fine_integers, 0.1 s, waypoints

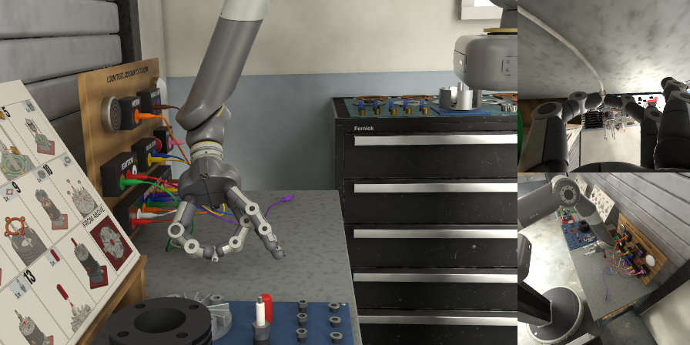R 560 254 42, -24 62 -75, -97 -23 12, 2, tips 0 -15 159, 30 104 172, 0 11 161, -30 95 176. Base. Camera 275 1131 411, 22 -94 -24, -97 -22 -3
56043,25411,4155,-20428,16959,8801,224,0,-1501,15946,3034,10375,17202,0,1053,16074,-3034,9533,17602,0,0,0

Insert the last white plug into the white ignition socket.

56044,25397,4133,-20481,16903,8845,95,0,813,14126,3034,9794,17499,0,-2451,13055,-3034,9530,17625,47,3,-1
